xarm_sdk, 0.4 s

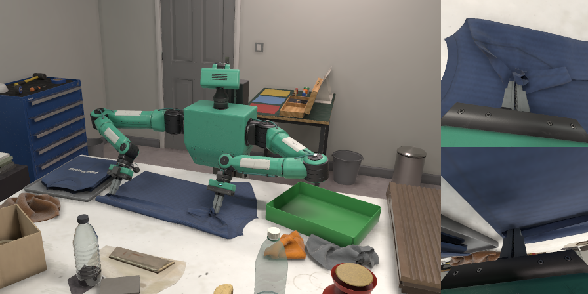R 507 -341 825, 64 -6 -77, 9 100 0, 2. L 468 155 827, 52 -4 -86, -8 -100 0, 3. Base. Camera 1881 745 1687, -87 -35 -35, -38 92 2
right.set_servo_cartesian([507.3, -341.2, 824.5, -180.0, 39.6, 175.0])
right.set_gripper_position(17)
left.set_servo_cartesian([468.4, 154.8, 827.5, 179.8, -31.2, -4.5])
left.set_gripper_position(24)
base.move(0.0, 0.0, 0.0)

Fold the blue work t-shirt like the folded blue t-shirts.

right.set_servo_cartesian([507.6, -347.3, 823.5, -180.0, 39.6, 175.0])
right.set_gripper_position(218)
left.set_servo_cartesian([468.9, 155.3, 826.3, 179.9, -31.1, -4.5])
left.set_gripper_position(217)
